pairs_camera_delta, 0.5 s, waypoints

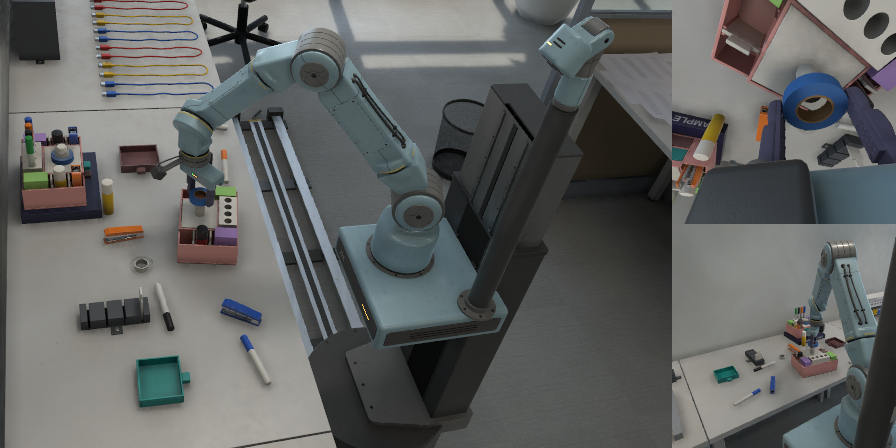R -332 -81 1764, -17 72 67, 77 52 -37, 50. Base. Camera 1313, 16 -72 -67

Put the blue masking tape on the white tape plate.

position x=-6 y=+30 z=+26 grip=-10 | base forward=+0 left=+0 turn_left=+0.0
